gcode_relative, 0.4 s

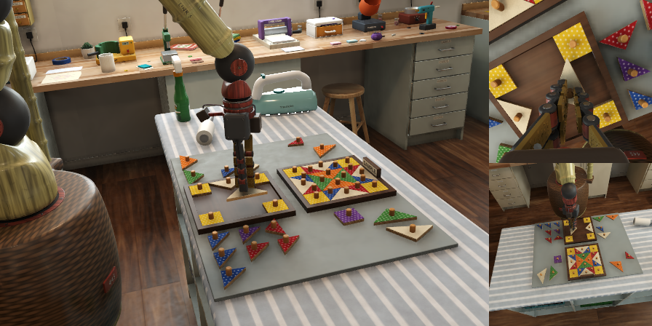R 472 199 81, 0 0 -100, 2 -100 0, 8. Base. Camera 684 -797 597, -19 89 -42, 98 17 -7

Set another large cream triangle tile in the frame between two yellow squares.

G91 G1 X3.0 Y-34.2 Z-5.8 A0.1 B-0.1 C-0.2 S0.0
